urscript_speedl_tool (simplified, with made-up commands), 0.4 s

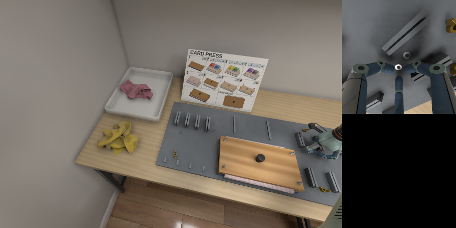R 691 716 328, 0 100 0, 99 0 11, 23, tips 0 -20 133, 17 10 132, -17 10 133. Base. Camera 738, 0 79 61, 100 0 0

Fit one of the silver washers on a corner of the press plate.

speedl(in_tool([0.000, 0.001, 0.016, 0.00, -0.02, 0.00]), a=5)
rq_move(213)
set_thumb([0.000, 0.000, 0.000])
set_index([0.000, 0.000, 0.000])
set_middle([0.000, 0.000, 0.000])
set_base([0.000, 0.000, 0.000])
